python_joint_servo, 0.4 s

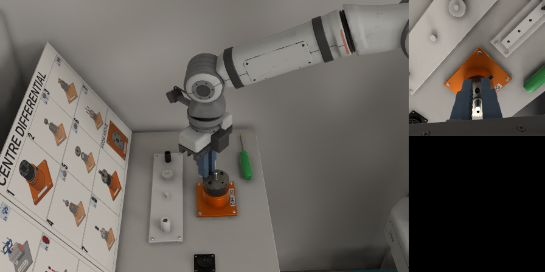R joints 5 22 91 0 66 34, 601 -52 78, 0 0 -100, -64 -77 0, 10. Torso joints 250. Base. Camera 595 675 794, 1 -76 -65, -100 0 -2
arm.servo_j([0.096, 0.392, 1.590, 0.002, 1.155, 0.596])
arm.gripper.move(0.010)
torso.move(0.250)
base.move(0.000, 0.000, 0.000)

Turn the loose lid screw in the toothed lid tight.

arm.servo_j([0.086, 0.395, 1.587, 0.005, 1.157, -0.288])
arm.gripper.move(0.000)
